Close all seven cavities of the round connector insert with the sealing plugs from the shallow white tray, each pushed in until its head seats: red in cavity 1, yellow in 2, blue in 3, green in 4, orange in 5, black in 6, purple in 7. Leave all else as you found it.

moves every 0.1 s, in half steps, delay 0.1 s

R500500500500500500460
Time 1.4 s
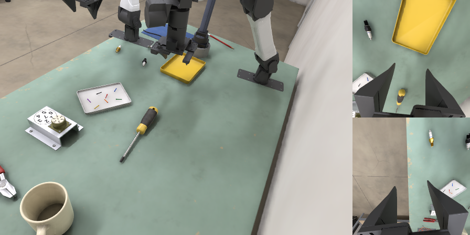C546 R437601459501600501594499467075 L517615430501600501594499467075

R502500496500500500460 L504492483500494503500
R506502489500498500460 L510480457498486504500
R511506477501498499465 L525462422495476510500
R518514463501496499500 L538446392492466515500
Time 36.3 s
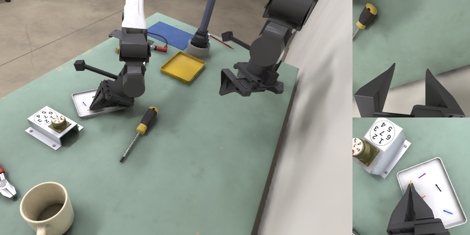C546 R451639381455589495472491596003 L555600374492599489593511534075

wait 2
R504524507
hold
R501524507504500496506
hold
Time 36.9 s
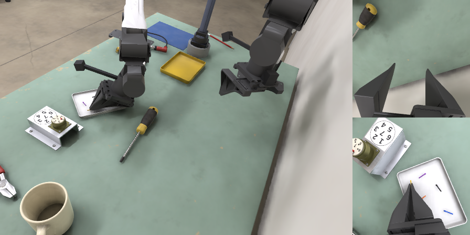C546 R451639381455589495472492596002 L555600374492599489593511534075

hold
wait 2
R501508501499508493500
R498494494488518489500
R493482483476532482500
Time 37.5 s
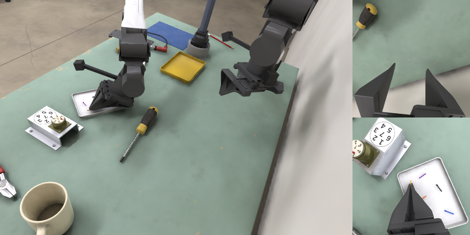C546 R451639381456590494475494597002 L555600374492599489593511534075

R490474474463546474500
R485460462450560464500
R480454456443570457500
R478450450438578448500
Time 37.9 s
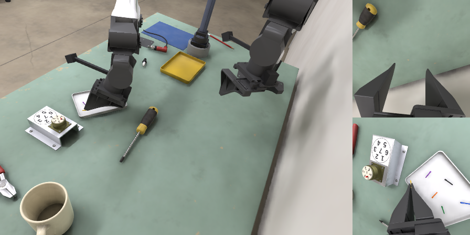C546 R449635376470594483510521597002 L555600374492599489593511534075

R478448445436582442500
R478450442436580437500
R477454440439576434500
R478462445443568433500
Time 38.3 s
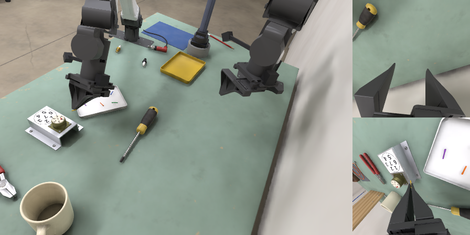C546 R445627366491589455569538562002 L555600374492599489593511534075

R480470451449560433500
R483480459456548438500
R484490466462538442500
R487500477472528456500
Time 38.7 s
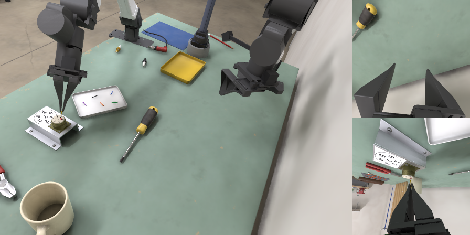C546 R441623356504571429597513519002 L555600374492599489593511534075

R491508484481518469500
R493508493488510481500
R499506496492506488500
R500506497
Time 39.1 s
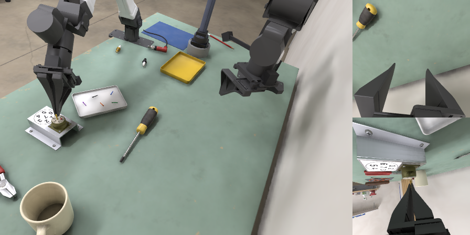C546 R440624354509560421600495507002 L555600374492599489593511534075

hold
R499502501499500499500
hold
hold
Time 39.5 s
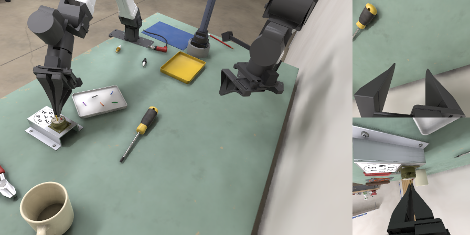C546 R440625353509559420600494506002 L555600374492599489593511534075

R501502501501498499500
R501502504
R500506503
R497508503
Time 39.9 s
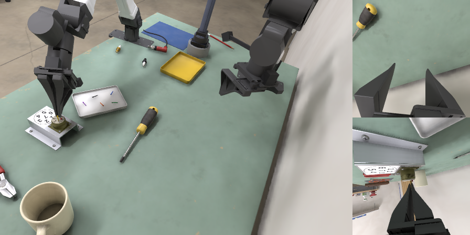C546 R440626354510560420600493507002 L555600374492599489593511534075

R497508503
hold
hold
R497510505
R498516507
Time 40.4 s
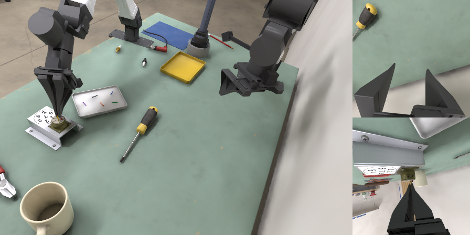C546 R440626354510559420600493507002 L555600374492599489593511534075

R498518507503502500500
R498518507
hold
hold
R497518508504502499510
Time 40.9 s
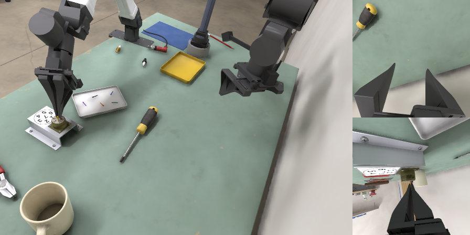C546 R440626354510559420600493507002 L555600374492599489593511534075

R498518507504502499507
hold
hold
R495506507504500502500
R497488503501500501500
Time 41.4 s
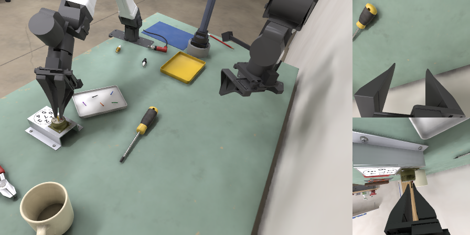C546 R440626353510558419600493507009 L555600374492599489593511534075

R500480500500496506500
R499480499496492511500
R495482497490484525500
R496482493483474541500
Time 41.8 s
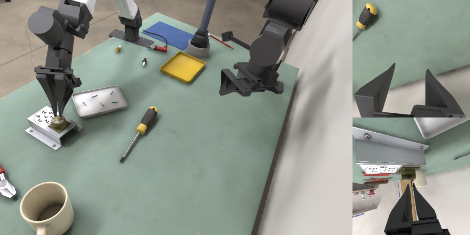C546 R441625354510559420599496510009 L555600374492599489593511534075

R499488490477464558497
R499494487473456572500
R498500489471452585497
R498502489469452592500
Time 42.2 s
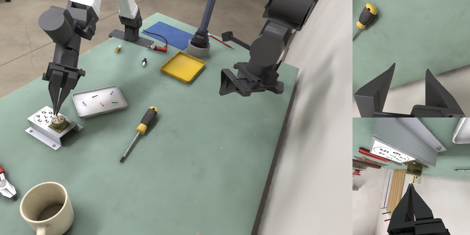C546 R440623352509551414589534530002 L555600374492599489593511534075

R498502489470456590500
R498502489471462585500
R499504490474470574500
R502514493479478561500
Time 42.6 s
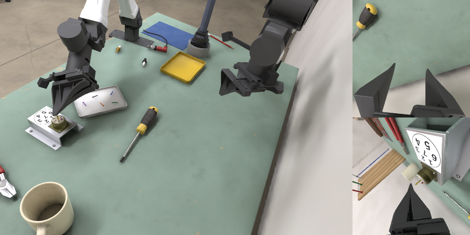C546 R439624350510538408541583538000 L555600374492599489593511534075

R503520497486484544500
R503520500492488531500
R506514500496492517500
R507508499497496508500
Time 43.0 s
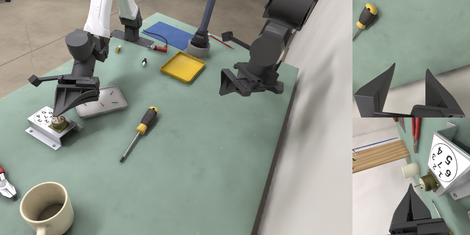C546 R439626349509531405507595531000 L555600374492599489593511534075

hold
R500506500
hold
R504514502503500500500
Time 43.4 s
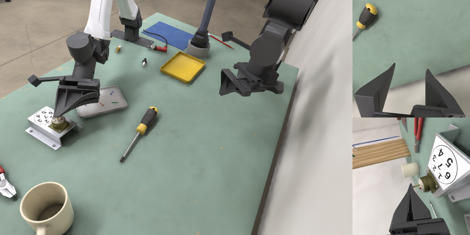C546 R439626349509529405504595530000 L555600374492599489593511534075

R504528504504500496500
R502542509509500495500
R506558513513500494500
R507572517517500493500
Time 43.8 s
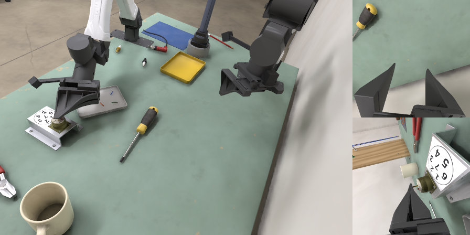C546 R439628349510530405505595530000 L555600374492599489593511534075

R507580520520500493500
R508590525525500492500
R505598530529502490500
R511596530
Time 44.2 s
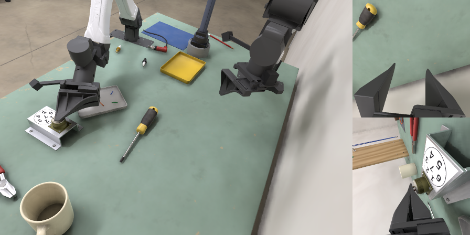C546 R439630349510530405505595531000 L555600374492599489593511534075

R507596532529502490500
hold
hold
R503546519519502491510
R501502507510504491500
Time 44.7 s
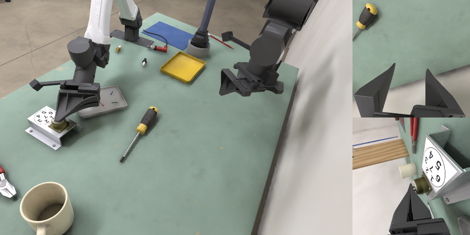C546 R439630349510530405505595530000 L555600374492599489593511534075

R506494510519506483500
R509498522527510473500
R515484532533516465500
R523482544539522457500
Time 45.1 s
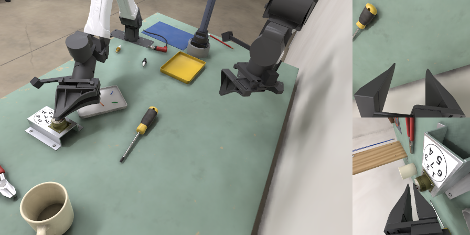C546 R440628350509536407515592537010 L555600374492599489593511534075

R529480554546530449500
R531484566550536445500
R538490579559546443500
R543496590566556445500
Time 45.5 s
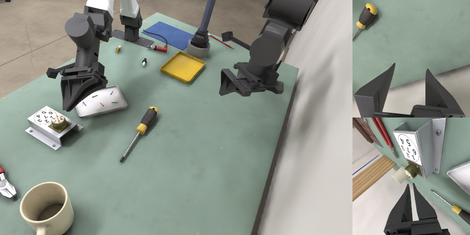C546 R445626360509559420550567555010 L555600374492599489593511534075

R546502598570566449500
R546504603572574455500
R548514602574580463500
R548524602574580472500
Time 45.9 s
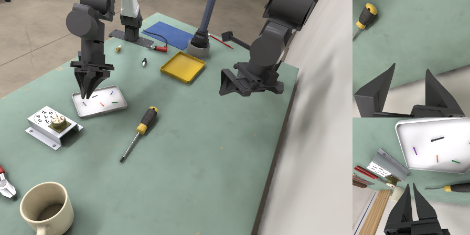C546 R453626379507587452588517544010 L555600374492599489593511534075

R544530592569574484500
R539530577560566495500
R531528553545552500500
R521524532532538503500
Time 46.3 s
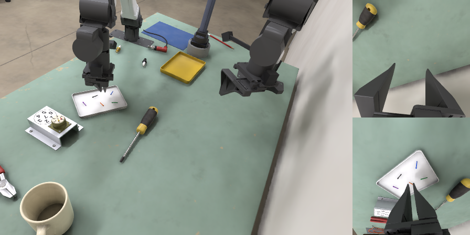C546 R462631397505600495600494496010 L555600374492599489593511535075

R510520515518524503500
R505516506511514504500
R503510503
hold
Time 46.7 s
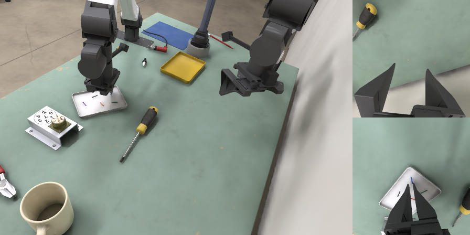C546 R465635402504599510597498476010 L555600374492599489593511534075

hold
hold
R500510500500500497500
R501514499500500494500
R503516500
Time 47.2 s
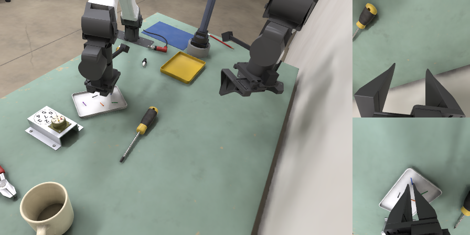C546 R464635402504599510597498475010 L555600374492599489593511534075

R500516500
R499516499501500499500
R499514499
R499516499
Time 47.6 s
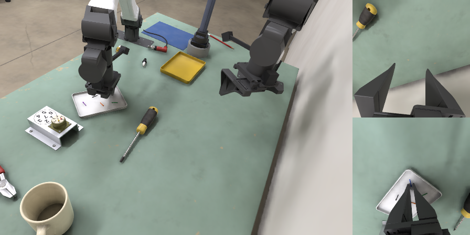C546 R465637402506599510597496476010 L555600374492599489593511534075

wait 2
R499516499501500499503
R499516499501500499503
R497516500501500499493
hold
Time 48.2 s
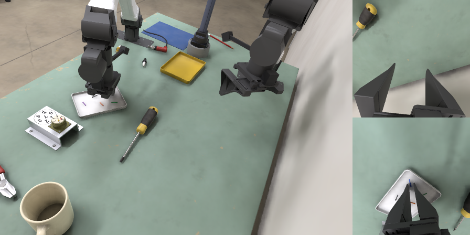C546 R465637402507599510597496476013 L555600374492599489593511534075

hold
hold
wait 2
R499502499501500501497
R499490499501504501500
